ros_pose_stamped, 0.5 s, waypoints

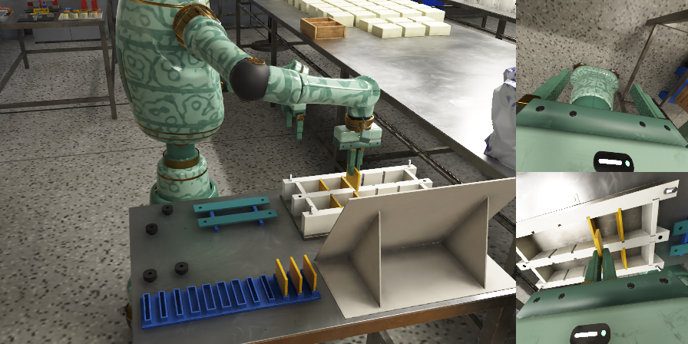R 406 -514 942, 0 0 -100, -100 0 0, 5. L 411 13 836, 0 0 -100, 0 -100 0, 110. Base. Camera -110 -1563 1545, 21 86 -47, 97 -24 1
right_pose: {position: {x: 0.4064, y: -0.5144, z: 0.9425}, orientation: {x: 0.707, y: -0.707, z: 0.000, w: 0.000}}
right_gripper: {position: 0.0048}
left_pose: {position: {x: 0.4114, y: 0.0128, z: 0.8361}, orientation: {x: -1.000, y: -0.001, z: 0.000, w: 0.001}}
left_gripper: {position: 0.1100}
base: {forward: 0.0000, left: 0.0000, turn_left: 0.000}

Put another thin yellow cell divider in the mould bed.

right_pose: {position: {x: 0.4819, y: -0.4516, z: 0.9309}, orientation: {x: 0.708, y: -0.707, z: 0.002, w: 0.000}}
right_gripper: {position: 0.0000}
left_pose: {position: {x: 0.4115, y: 0.0128, z: 0.8360}, orientation: {x: -1.000, y: -0.001, z: 0.001, w: 0.000}}
